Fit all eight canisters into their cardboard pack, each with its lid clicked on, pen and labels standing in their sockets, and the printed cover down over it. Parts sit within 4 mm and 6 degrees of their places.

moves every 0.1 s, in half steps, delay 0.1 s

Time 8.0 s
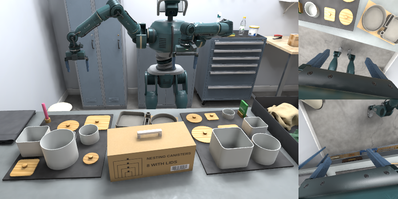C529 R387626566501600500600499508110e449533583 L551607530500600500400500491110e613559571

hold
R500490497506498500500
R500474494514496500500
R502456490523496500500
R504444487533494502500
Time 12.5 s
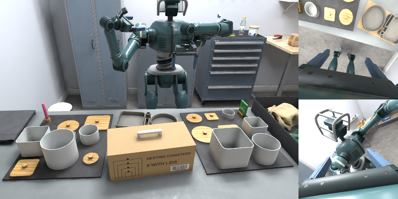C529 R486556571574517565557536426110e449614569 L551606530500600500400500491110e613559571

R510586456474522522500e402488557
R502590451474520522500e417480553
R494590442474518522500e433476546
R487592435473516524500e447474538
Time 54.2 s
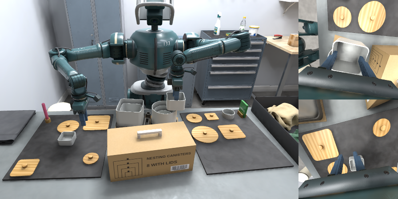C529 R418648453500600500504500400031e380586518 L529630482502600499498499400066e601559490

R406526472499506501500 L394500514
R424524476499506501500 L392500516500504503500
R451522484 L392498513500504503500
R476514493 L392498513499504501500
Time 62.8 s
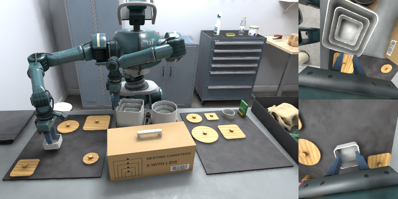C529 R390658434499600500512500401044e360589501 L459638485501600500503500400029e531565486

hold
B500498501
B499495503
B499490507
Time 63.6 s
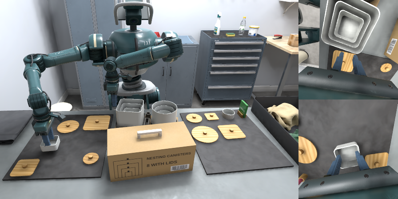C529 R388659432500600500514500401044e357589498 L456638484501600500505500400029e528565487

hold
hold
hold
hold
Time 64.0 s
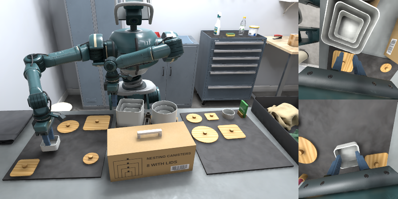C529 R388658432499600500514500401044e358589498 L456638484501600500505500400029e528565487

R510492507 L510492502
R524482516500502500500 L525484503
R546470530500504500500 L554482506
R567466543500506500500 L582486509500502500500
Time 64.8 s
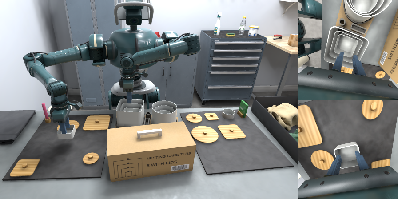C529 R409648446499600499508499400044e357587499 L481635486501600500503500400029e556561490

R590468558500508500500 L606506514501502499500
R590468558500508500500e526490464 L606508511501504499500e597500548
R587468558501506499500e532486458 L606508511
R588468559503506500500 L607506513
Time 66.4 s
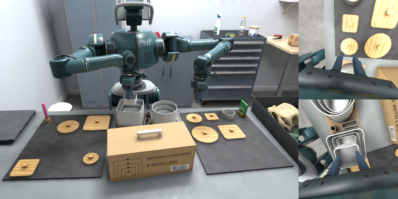C529 R475634489499600500490500400044e405582464 L573641498500600500497500400029e613581563

L606508511500502497500
L606510511500504497500
L606516511
L603522511500502500500
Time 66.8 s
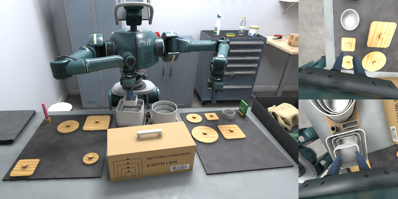C529 R475634489500600500491500400044e405582464 L595643500500600500495500400029e612586575

L595532508
L581540508499502499500
L552542505
L524534502
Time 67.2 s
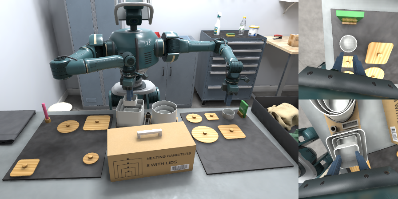C529 R475634489500600500491500400044e405582464 L614650503500600500494500400029e611587577

L506518500
hold
L500500500
hold
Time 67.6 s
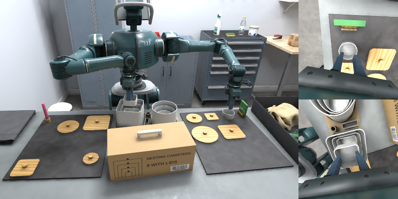C529 R475634489500600500491500400044e405582464 L616654503500600500493500400029e612587577

hold
hold
R500514500499502501500 L500510500
R500532503 L501524501
R500556503 L503538500503500500500
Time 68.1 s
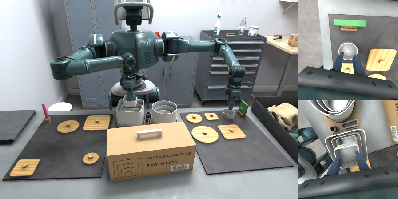C529 R475637489499600499490499401044e405584464 L616656503500600499494500400029e612587577

R500576500 L503544500
R500588497 L500538500
R500586500 L500526500
R499570501 L500512500
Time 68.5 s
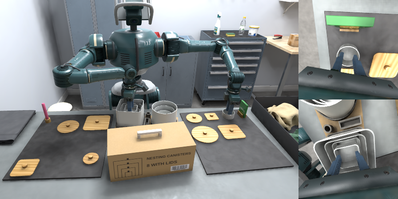C529 R475655489499600499490499401044e406594465 L616664503500600501493501400029e612586574

R500552500
R500534500
R500524500
hold
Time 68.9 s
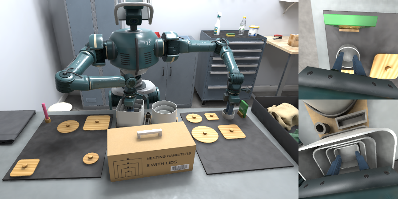C529 R475663489499600499490499401044e406599466 L616664503500600501493501400029e612586574

hold
R500500500
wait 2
R500500500500500500490 L500500500500500500515
hold
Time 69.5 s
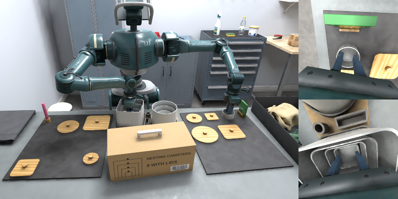C529 R475664489499600499490499401043e406599466 L616664503500600501493501400035e612586574

hold
hold
R500492500 L499494501
R500478500 L497480500
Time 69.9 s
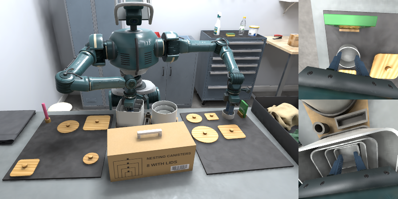C529 R475663489499600499490499401034e406599466 L616664503500600501493501400041e612586574

R500452500 L487458496
R500424500e496452493 L469434494
R500402500 L448426489
R500392500 L427434485
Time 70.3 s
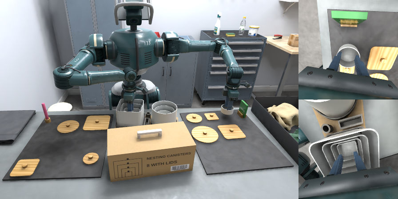C529 R475648489499600499490499401034e405590465 L610652502501600500494500400041e612586576

R493394487500498500500 L410446482
R481406466500494500500 L401458482
R467432440500488500500 L397466480
R454470419500482500500 L397474480
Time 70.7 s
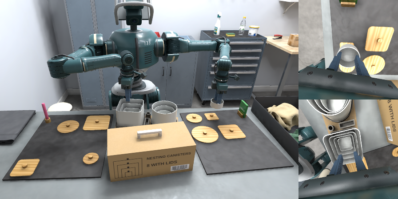C529 R472629483500600499494499400034e399580466 L590642498501600500494500400041e613583568

R449500405500478500500 L397478480e499472434
R446516402501478501500 L394480480e497464425
R447524403500478500500 L394480480e491462416
R447526403500478500500 L397480480e484462412
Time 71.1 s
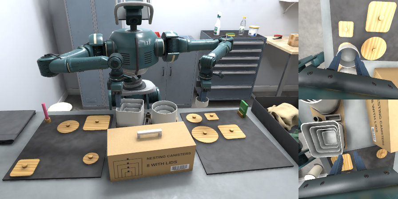C529 R461631462500600500510500401034e387582471 L567638493501600500493500400041e612576552

R447524403499478501500 L396480479
R447524403499478501500 L396482479
R447524406499478499500 L394482480
R447526403499478499500e493504504 L394484480
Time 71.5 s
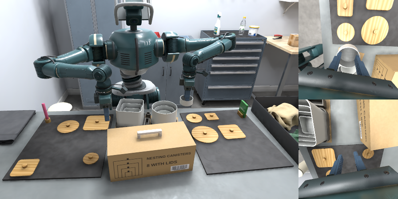C529 R449636442500600500526500403034e382585474 L545633489501600500493500400041e605569531

R447530406500478500500 L396488479
R452540407499478501500 L401494479e435472413
R458556423497480500500 L421502485
R470572440497486500500 L448510489
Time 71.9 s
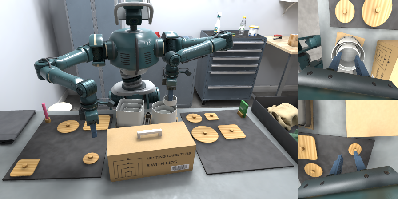C529 R439644423500600500540500408034e384588473 L525632484501600500493500400041e592563513

R481574463500490500500 L473512495
R493556482
R499532493 L500502500
R501512499
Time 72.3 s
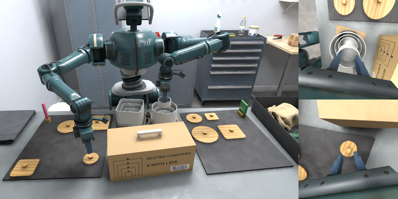C529 R436656417500600500544500410034e386593472 L521634484501600500493500400041e590564510

hold
hold
R501500501
hold
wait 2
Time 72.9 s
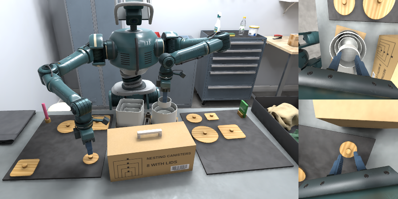C529 R436657417500600500544500410034e386593472 L521634484501600500493500400041e590564510

R500510500 L501514501
R500524500 L501532501
R500538500 L501556501
R500542500 L500576500
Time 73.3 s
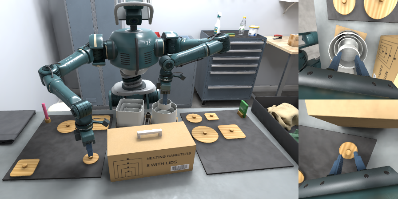C529 R436661417500600500544500410034e387595472 L521640484501600500493500400041e590567509

R500536500 L500588500e493540482
R500526500 L500586500e492538483
R500512500 L500570500
R500504500 L500552500
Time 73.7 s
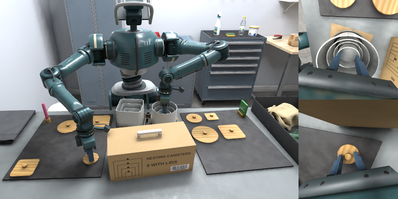C529 R436667417500600500544500410034e388597472 L521658484501600500493500400041e588576505

L500534500
L499522501
L499512501
hold
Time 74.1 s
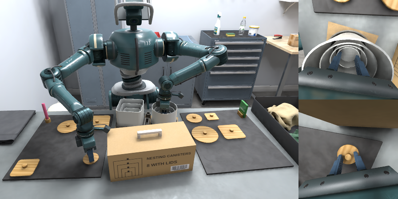C529 R436667417500600500544500410034e388597472 L521663484501600500493500400041e587579504

hold
hold
hold
R500500500500500500476 L501500499500500500490
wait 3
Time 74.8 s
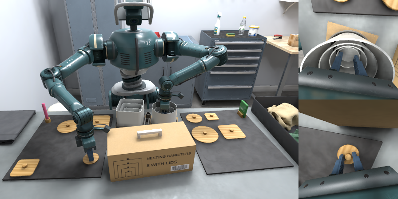C529 R436667417500600500544500410019e388597472 L521663484501600500493500400031e587579504

hold
hold
R500492500 L500492500
R500478500 L500480500
R500450500 L500456500
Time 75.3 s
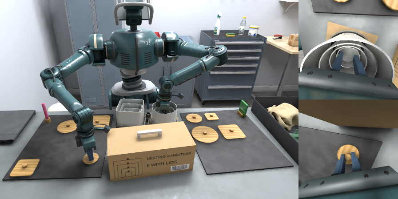C529 R436666417500600500544500410018e387596472 L521662484501600500493500400031e587578504

R500422500 L499430501
R503400503 L500408500
R508392506500500500500 L500398500e510444521
R521396516 L513404504e515448530
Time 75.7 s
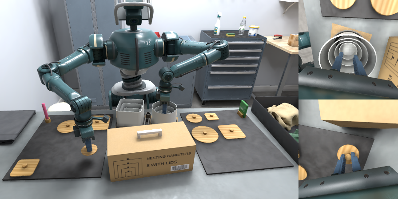C529 R437648418500600499544500410018e385589472 L521646484501600500493500400031e589569508

R539406532 L535418507e532462547
R560424547 L562454512e546488561
R574448559 L585498518e559514574
R583472565 L595528520e560530581
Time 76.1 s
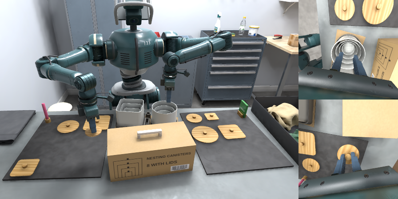C529 R446630426500600499544499410018e388582471 L531632486500600500493500400031e599565521

R588492568 L596538521
R588504570 L596540521
R588510570e548496481 L597540522
R588512570 L597540522
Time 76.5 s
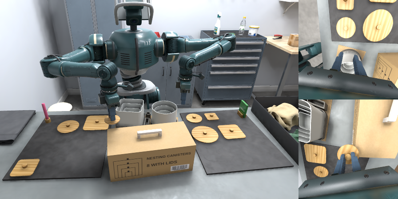C529 R465628440499600499544499410018e397581467 L551640491500600500493500400031e609574540

R588512570 L597540520
R587514569 L596540518
R588514568 L596538518
R588512568 L592536519497500500500
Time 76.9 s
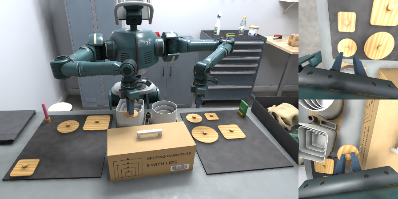C529 R483631455499600499544500410018e412582463 L572649495500600500493500400031e613581558

R588512570 L589536519
R588512570 L573530515
R587512569 L551520509
R584512566 L527510505
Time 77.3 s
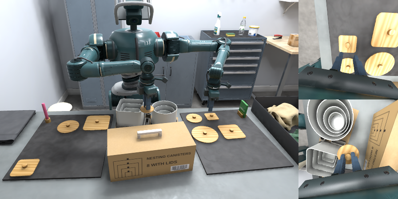C529 R502634470499600499544500410018e431583463 L589656499500600499493499400031e613584569

R583512565 L510504502
R570510555
R549506539
R525504520
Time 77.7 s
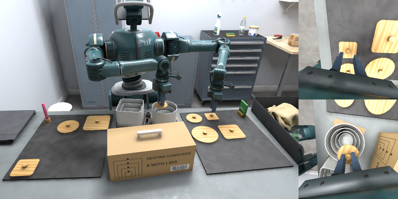C529 R518636483499600499544499410018e447584466 L592657499500600499493499400031e613585570

R510502507
R501500501
L500500500
hold
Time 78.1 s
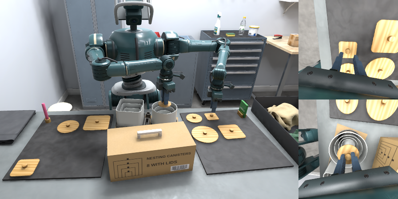C529 R520637484500600499544499410018e448584466 L591657499500600499493499400031e613585570

hold
R499514499 L501510501
R499532499 L501524501501500499500
R500556500501500499500 L500536503
R500574500 L500542503
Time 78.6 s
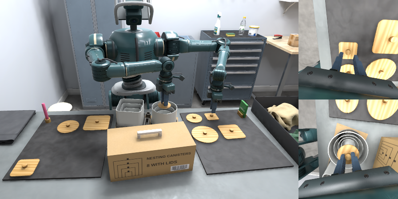C529 R520641484500600499544499410018e448587466 L592660500501600500493500400031e613585568

R500578500 L500538503
R500568500 L501526501
R500548500 L501512499
R500532500 L500504500
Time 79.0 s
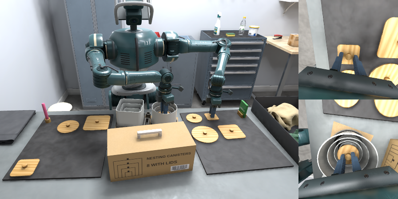C529 R520656484500600500544500410018e448595467 L592667500501600500493500400031e613585567

R500524500
R500522500
R500528500
R500532500
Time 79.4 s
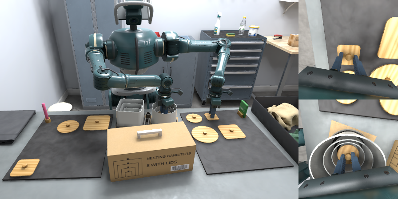C529 R520660484501600500544499410019e448596467 L592667500501600500493500400031e613585567

R500530500
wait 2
R499528501
R499518501
R499504501
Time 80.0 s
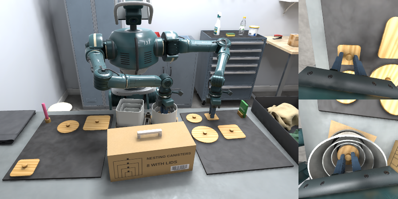C529 R521660484501600499544499410019e448596467 L591667500501600500493500400031e613585567

R499490501
R499480501
R500480500
hold
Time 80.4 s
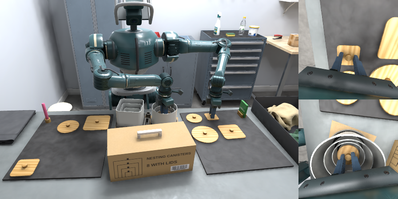C529 R520658484501600500544500410018e448595467 L592667500501600500493500400031e613585567

hold
hold
hold
R500504500 L500500500500500500478
R501510499499500501500
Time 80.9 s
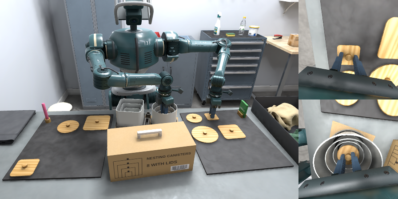C529 R520657484500600500544500410018e448595467 L592667500501600500493500400031e613585567

R501514499
R501512499
R500506500
hold
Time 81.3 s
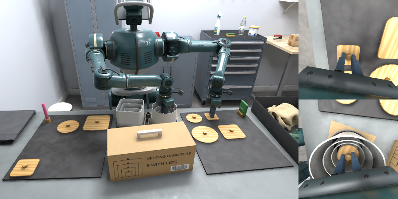C529 R521659484500600499544499410018e448596467 L592667500501600500493500400018e613585567

hold
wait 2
R500500500500500500510
R500498500500500500505
hold
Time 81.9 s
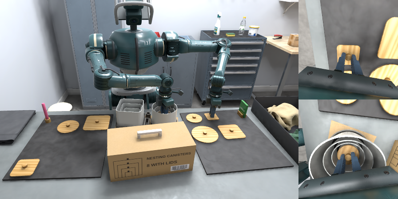C529 R521659484500600499544499410026e448596467 L592667500501600500493500400018e613585567

hold
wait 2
R500498500
R500496500
R500488500 L500494500
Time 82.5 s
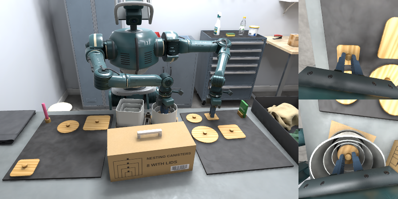C529 R521659484500600499544499410023e448595467 L592667500501600500493500400018e613585567

R500476500 L497480500
R500452500 L492454500
R500422500 L482428498500502500500
R497402497 L465416495
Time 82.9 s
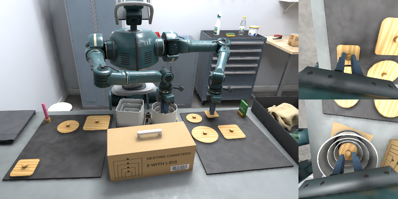C529 R521649484500600499544499410023e448590467 L590658500501600500493500400018e613585569

R492396497 L444416494503504500500
R469414485 L424428493503504500500
R437452467 L410444493501504501500
R411486452 L400460492500506500500e497470431
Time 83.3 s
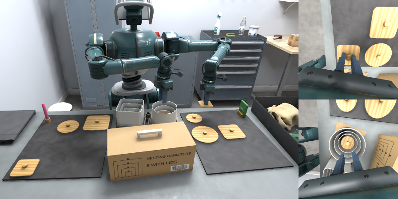C529 R514631481500600499544499410023e441581464 L575642498501600500490500400018e613582562

R402508448 L394472489500506500500e491460414
R400518446 L393480490500506500500e483462402
R402520448 L393486490500506503500e474464399
R403518449 L391488492500506503500
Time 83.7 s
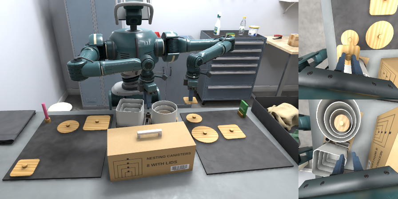C529 R493634469500600499544499410023e418583462 L552637496501600500485500401018e610574542

R404518448 L391488489499504501500
R403520447 L390488490500506500500
R402520448 L390486490500506500500e429468393
R402518448 L391486492500506503500e421468404
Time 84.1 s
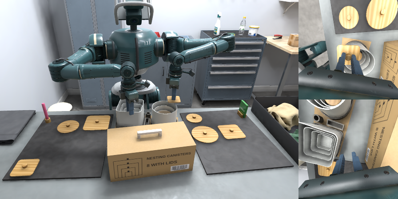C529 R472638458500600499544499410023e398586467 L528635494502600500481500402018e597567518

R403518449 L393488490500506503500e415476413
R402518448 L393488490500506500500e406480418
R402518448 L391488489500506500500e400482427
R402518448 L390490490499506501500e399488437
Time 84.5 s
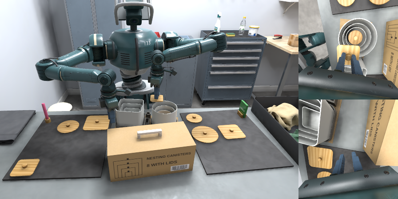C529 R451642447500600500544500410023e381587475 L505632492501600500477500403018e577562500

R403518449 L391494492499506501500e397492446
R403518449 L395502490499506501500e399498456
R403518447 L400510489500506500500
R403518447 L421518493
